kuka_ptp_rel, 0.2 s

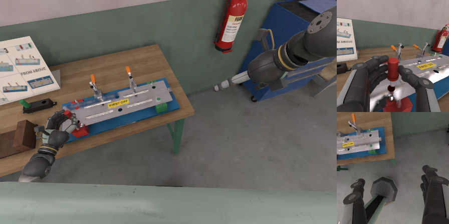R joints 121 64 -94 138 -77 9 -121, 453 -207 365, 37 23 -90, 34 -93 -10, 126, tips 0 -75 145, 23 74 147, 0 74 147, -23 74 147. L joints -21 -1 52 108 -52 6 103, 455 460 137, 100 -5 -7, -5 -100 -1, 17, tips 0 18 144, 23 -18 146, 0 -17 146, -23 -19 146. Torso joints 811. Base. Camera 123 2 704, 54 2 -84, 3 -100 0

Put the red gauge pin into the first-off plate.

L: PTP_REL {A1 -0.11, A2 0.21, A3 -0.50, A4 -0.71, A5 0.55, A6 0.11, A7 -2.42}
L: GRIP(2.4)
